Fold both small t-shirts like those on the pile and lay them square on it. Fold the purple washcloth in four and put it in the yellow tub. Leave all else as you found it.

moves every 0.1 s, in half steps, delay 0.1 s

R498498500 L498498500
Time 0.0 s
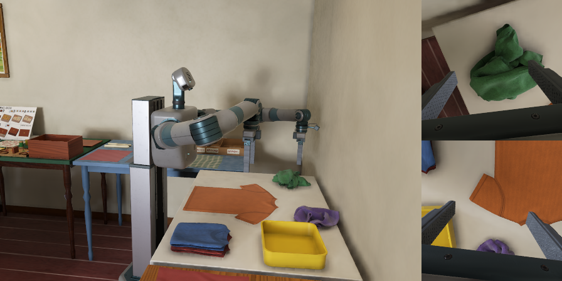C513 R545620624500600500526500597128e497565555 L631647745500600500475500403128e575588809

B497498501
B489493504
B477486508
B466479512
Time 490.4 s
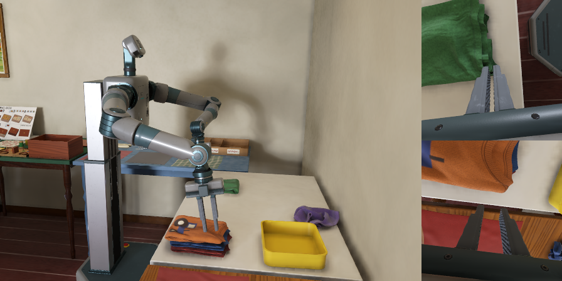C513 R504652531516598489598483493028e415563565 L490664731512598485402514510007e501577821

R500570500
R501556504
R500534512500500500500
R499514518
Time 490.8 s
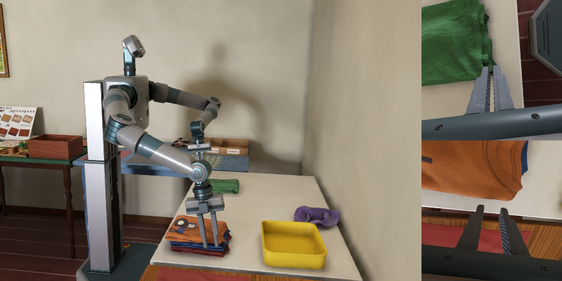C513 R505665530516598489598483492028e419569567 L490664731512598485402514510007e501577821

R500502524
R500496528
R501496531
R501496531
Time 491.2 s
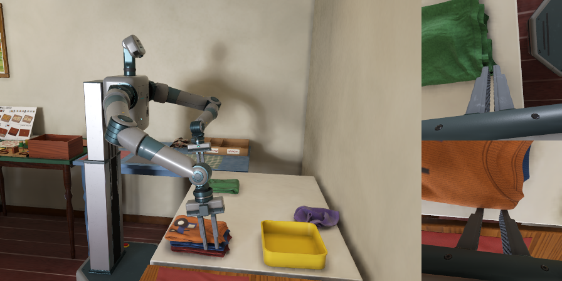C513 R505667533516598490598483492028e419569567 L490664731512598485402514510007e501577821

R502498529
R500498524
hold
R498496510
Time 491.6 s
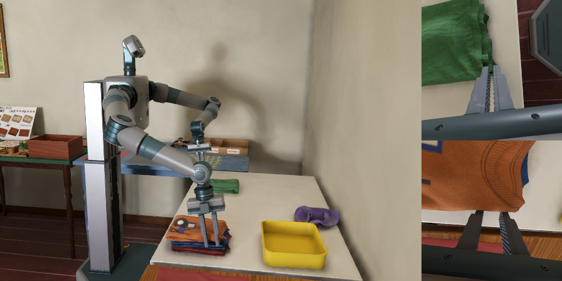C513 R506667538516598489598483492028e418569567 L490665731512598485402514510007e501577821

hold
hold
hold
L501474496498500502503
L506450487498500502507
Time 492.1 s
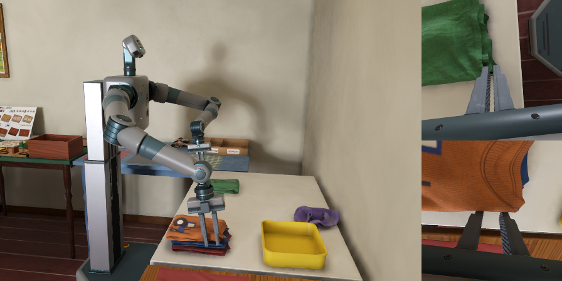C513 R506667539516598489598483492028e418569567 L490664731512598485402514510007e501577821

L515426468495500503500
L525422447495500505506
L536430425495500505500
L543440408495500505505
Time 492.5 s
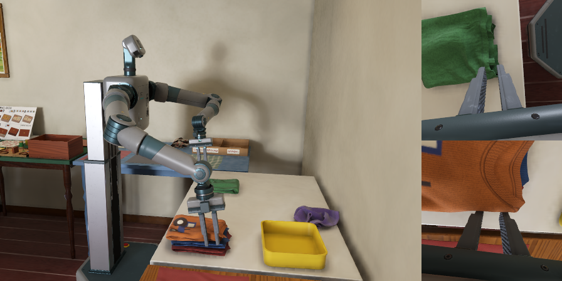C513 R506667539516598490598483492028e418569567 L493655726510598483401512510020e503571819

L546454400495502505500e523470417
L544466402495502505503e519478416
L538478411495500505500
L530488424495500503500
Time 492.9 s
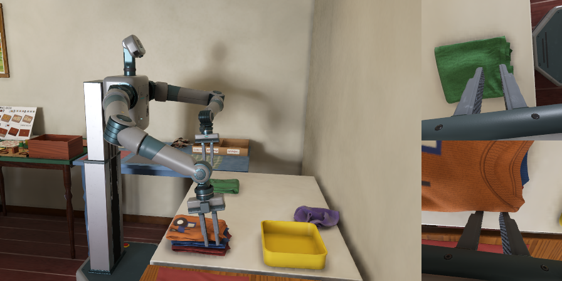C513 R506668539516598490598483492028e418569567 L501646709507598481401509511028e507565806

L518492452
L508496477
L501498496498500500500
hold
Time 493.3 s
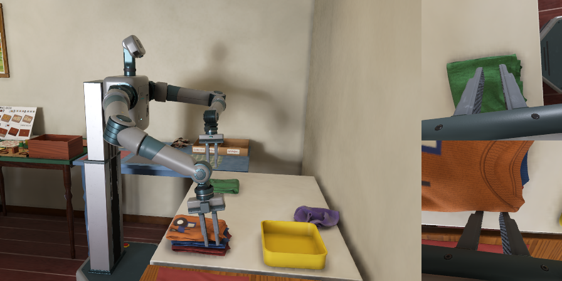C513 R506668539516598490598483492028e418569567 L505645699505598479401507511028e509565797

hold
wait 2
R498498502 L497498504
hold
hold
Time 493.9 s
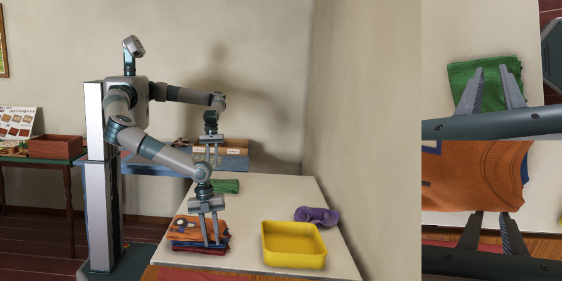C513 R506667539516598490598483492028e418569567 L505645699505598479401507510028e509565797

hold
R497496504 B500499500
R497496506
R497496508 B501497500
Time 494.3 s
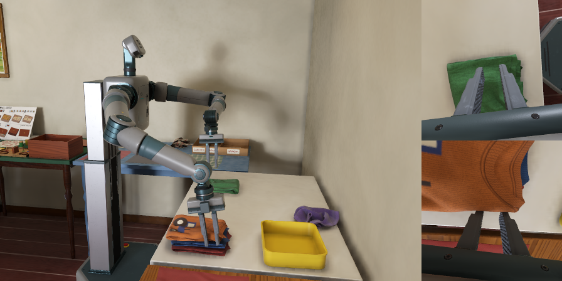C513 R506667539516598490598483492028e418569567 L505645699505598479401507510028e509565797

R496498512 B501496500
R498498514 B502495500
R496498514 L500500502 B502495500
R495496517 B502494500
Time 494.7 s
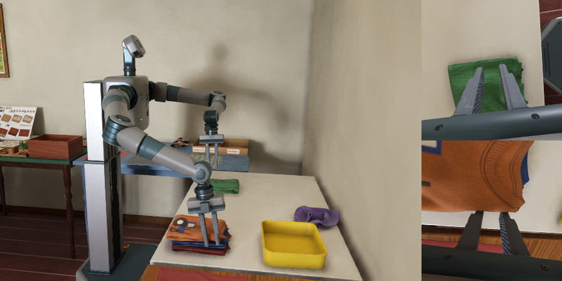C513 R506668539516598490598483492028e418569565 L505645698505598479401507510028e509565796

R495496519 B501492500
R494496523 B502491500
R494498523 B503491500
R494498525 B503491500
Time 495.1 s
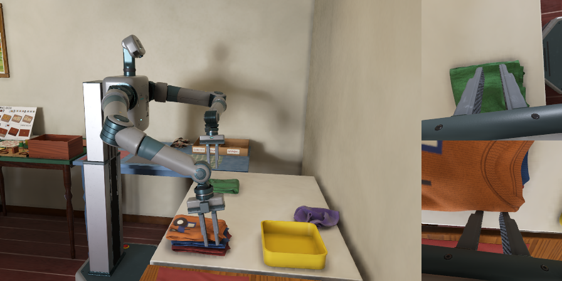C513 R506667539516598489598483492028e417568561 L506645694505598479401507510028e509565793

R496498528 B503490500
R493496529 B503488500
R493496531 B503488500
R493498531 B503487500
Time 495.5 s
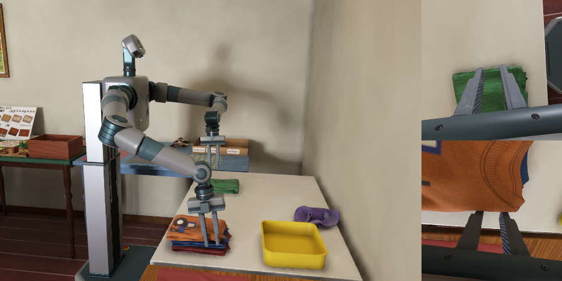C513 R506667539516598489598483492028e416568557 L507645690505598478401507510028e510565789

R493496533 B504487500
R492496535 B504486500
R492498537 B504485500
R492498539 B504484500
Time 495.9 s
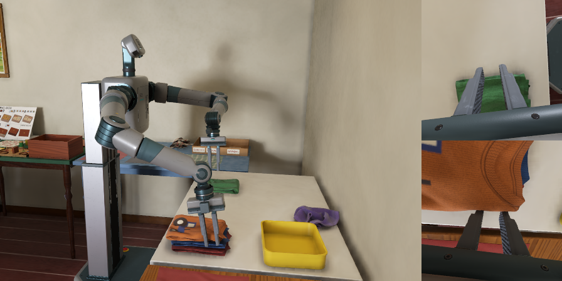C513 R506667538516598489598483492028e416568551 L507645684505598479401507510028e511565783

R491496541 B505484500
R491496541 B505484500
R493496543 B505484500
R491496543 B504483500
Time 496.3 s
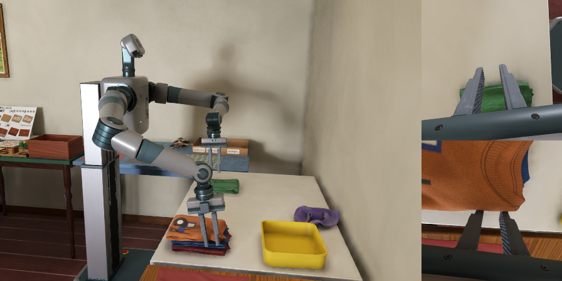C513 R506667538516598489598483492028e416567544 L509645677505598479401507510028e512565777

R491496543 B504483500
R489496543 B505483500
R491498543e506496501 B505483500
R493498545 B505482500
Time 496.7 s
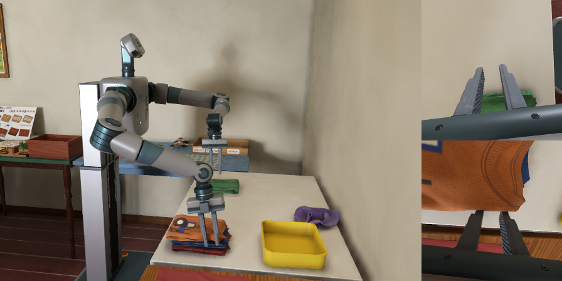C513 R505667538516598489598483492028e416567537 L510645670505598479401507510028e513565770

R493498545 B505482501
R489498545 B505482500
R489498545 B505482500
R489496545 B505482500
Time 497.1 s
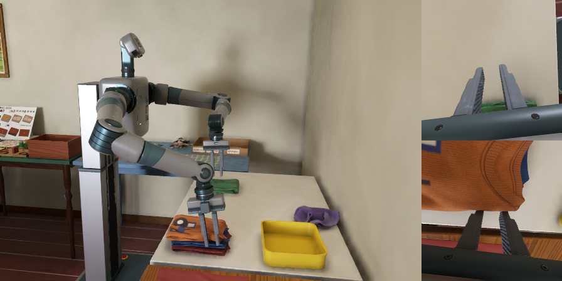C513 R506667538516598489598483492028e418567529 L511645663505598479401507510028e514565762

R491496545 B505483500
R491498545 B505483500
R491498545 B505483500
R491498545 B505483500
